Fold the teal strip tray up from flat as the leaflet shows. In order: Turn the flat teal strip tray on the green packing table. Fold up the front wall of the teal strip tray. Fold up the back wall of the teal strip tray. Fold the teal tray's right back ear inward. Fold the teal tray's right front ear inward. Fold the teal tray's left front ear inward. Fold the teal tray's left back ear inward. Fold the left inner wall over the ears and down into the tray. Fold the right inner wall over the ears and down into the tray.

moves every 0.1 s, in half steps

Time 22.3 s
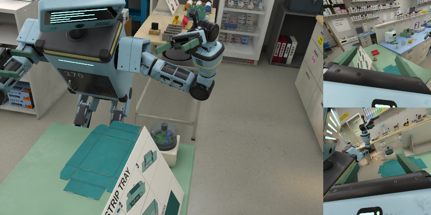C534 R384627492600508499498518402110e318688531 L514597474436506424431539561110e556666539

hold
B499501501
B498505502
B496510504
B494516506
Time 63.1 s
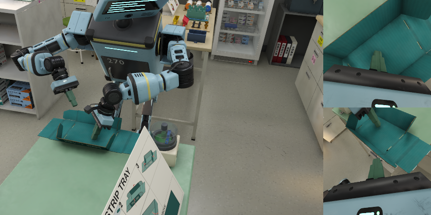C534 R414695530550568446427500432000e329678606 L442706487464591480453500588000e532647529

R494570499
R484534482501500502500
R470502470504500502500
R475484459506500505500
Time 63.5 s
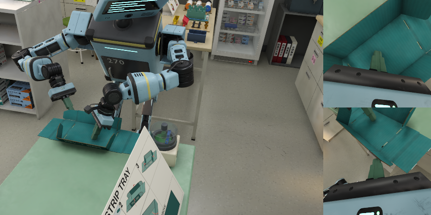C534 R409702526550568447427500432000e329680609 L442706487464591480453500588000e531646529

R486484453508500507500
R502486456509500508500
R512486459509500508500
R526490464509500508500
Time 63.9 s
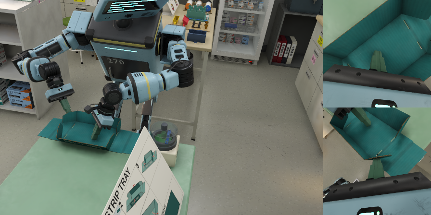C534 R410699518546574451427500431000e333678598 L442706487464591480453500588000e531646529

R533496471508502507500
R539502479508502507500
R541506488508500507500
R538508494506500505500
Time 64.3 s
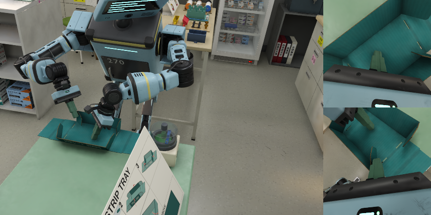C534 R419699514542579456427500432000e341678587 L442706487464591480453500588000e531646529

R530510497506500505500
R522512499
R516512501502500503500
R512510503
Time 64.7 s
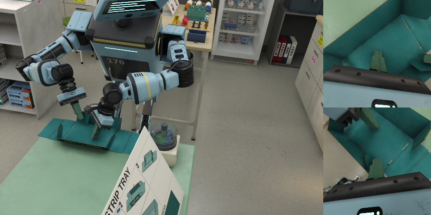C534 R423701514539582458427500432000e345679583 L442706487464591480453500588000e531646529

R508502501
R503480498500504500500
R497454492499508498500e497476490
R483434497496518498500e488466494
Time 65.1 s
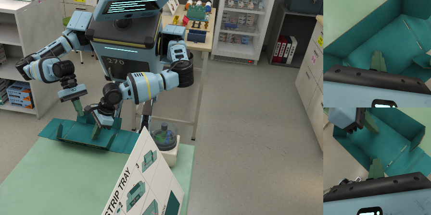C534 R424697513538581456425500434000e345677581 L442706487464591481453500588000e531646529

R465430506495526496500
R442454525494530495500
R425484543494530495500
R417514549493530498500
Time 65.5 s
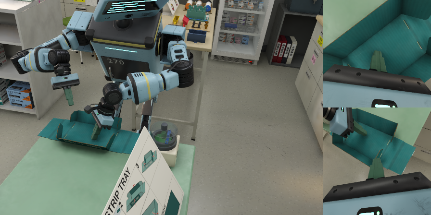C534 R410687520529578444411499454000e337673588 L442706487464591480453500588000e532646529

R422534545493530498500
R433558534492532496500
R447578522494530495500
R455590516495530496500e483524562
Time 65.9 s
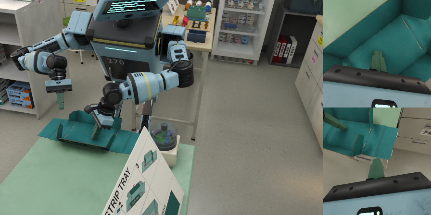C534 R398698527518574435404499473000e329677606 L442706487464591480453500588000e532646529

R459586515493528498500
R475552511496518498500
hold
R499502498
R500502497
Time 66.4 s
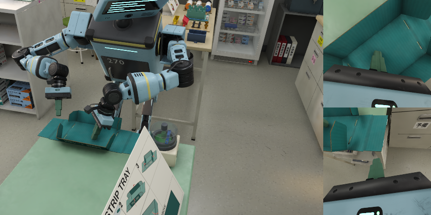C534 R392710529510572431401500486000e327680613 L442706487463591480453500588000e531646529

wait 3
R500500497
hold
R500502497
hold
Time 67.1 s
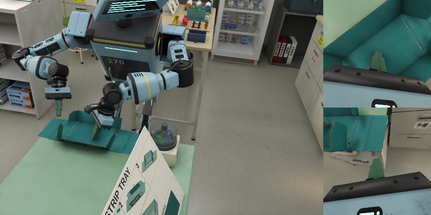C534 R393710529510572432401500486000e327680613 L442706487464591480453500588000e531646529

hold
R498522494
R495540486
R494532475
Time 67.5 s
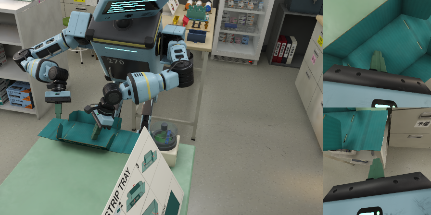C534 R392714527510572432401500486000e328682613 L442706487464591480453500588000e531646529

R492512466
R495502469
R495494479
R495470489
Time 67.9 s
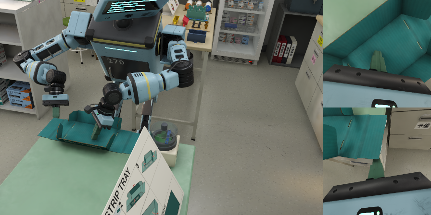C534 R391714521510572432401500486000e330683611 L442706487464591481453500588000e531646529

R495446494
R501436494
R509434488e502476469
R521436485e511482457
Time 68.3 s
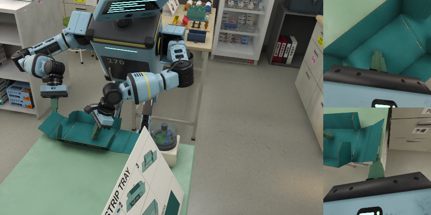C534 R392700520510572432401500486000e329679607 L441706487463591480453500588000e531646529

R533436481e520486446
R550442480e532490432
R563448481e542494425
R569462482e547498428
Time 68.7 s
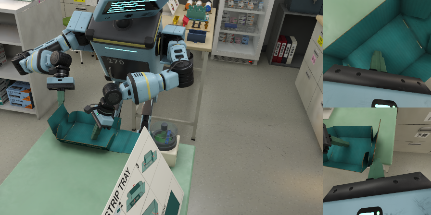C534 R403688516510572432401500486000e336677593 L441706487463591480453500588000e531646529

R561478485e545498440
R542492489
hold
R477508502
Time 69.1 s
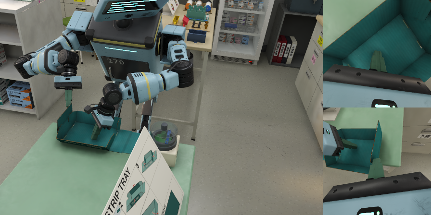C534 R410686515510572432401500486000e342676584 L441706487463591480453500588000e531646529

R441518511
R420540516
R420558516
R439564512
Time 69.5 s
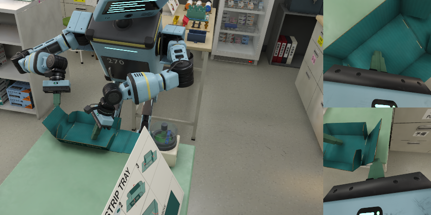C534 R394696518510572432401500486000e332678599 L441706487463591480453500588000e531646529

R459560508 L502512503500502497500
R478546504 L502500503502508493500
R488532501 L502482503503514490518
R496516501 L498458501502522486500
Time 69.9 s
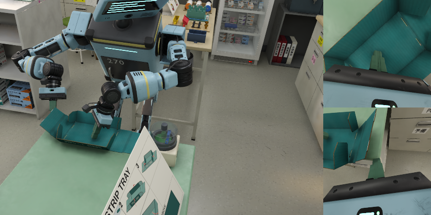C534 R390704519510572432401500486000e329680607 L442703487467593484459501591006e530645529

Re497494502 L498438501503528483540
L500434503503530480533
L504436502503530480540
L523450501503530480533
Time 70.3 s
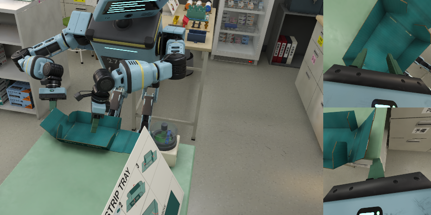C534 R390705519510572431401500486000e329679607 L442690488477597492481504598064e523638529

L543462501503530480540
L557482500503530480532
L563498498501530482525
L566508499503530480500
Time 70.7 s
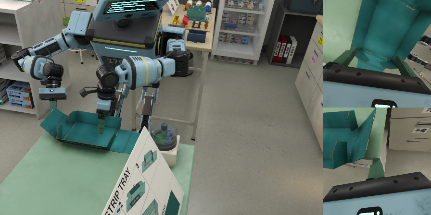C534 R390705519510572432401500486000e329679607 L455687488490599497505503600110e525634530

L564508500504530482500
L553506501502524486500
L537504500502516489500
L517502500
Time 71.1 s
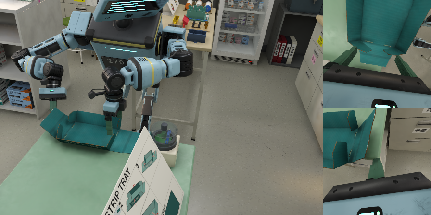C534 R390704519510572432401500486000e329679607 L464688488499600500520500598110e529634530

L504500499
L500500500500500500500
hold
L500500500
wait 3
L501500502
hold
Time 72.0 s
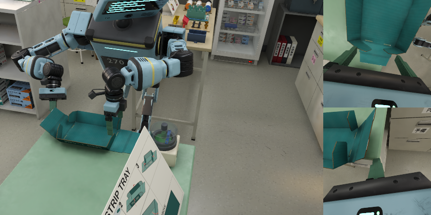C534 R390705519510572432401500486000e329679607 L465688488500600500521500598110e530634530

L500500500
hold
L500508500
L502520503500498500500
L504524505500496500500
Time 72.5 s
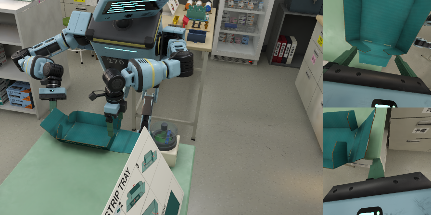C534 R390705519510572432401500486000e329679607 L465690488500600500520500598110e530635530

L500520503
L498512501500500500494
R500500500 L498512501
R500500500 L500516500
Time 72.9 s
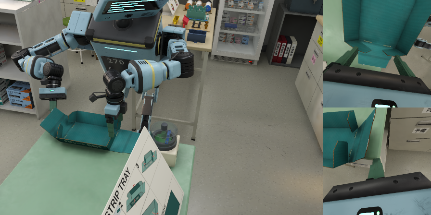C534 R390704519510572432401500486000e329679607 L465691488500600500519500598104e531636530

L500518500500500500494
L501522502
L501524502502500499494
R504486495 L501532502
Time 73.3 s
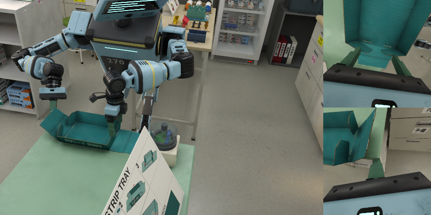C534 R390704519510572432401500486000e329679607 L465692488499600500519500598090e531636530

R512460489500498500500 L501536502502500499494
R521442485500496500512 L501538502
R530440483 L501536502502500499494
R537448483500500500521
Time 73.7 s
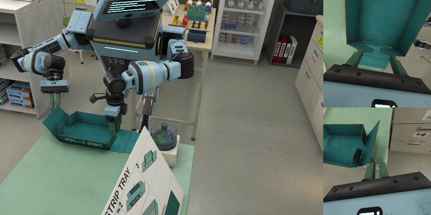C534 R394694517511572432401500484012e331677600 L465693489499600500519500598075e531637529

R545456480500504500500 L501532502500500497494
R548466477503508500514
R550474473503512500500 L501528502502500499494
R544486468503514500506e545488437
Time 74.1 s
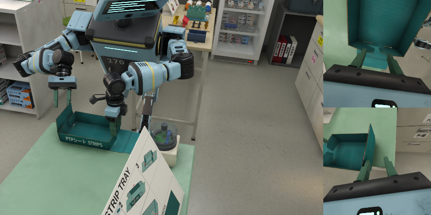C534 R404686513507573432401500489039e340676586 L465694488500600499518501598059e531637529

R534494465504514499500e547492446 L500524503502500499494
R527504463506516501500e546496451
R528512460506516501500 L498520501502502499495e497502500
R526524458504516499500
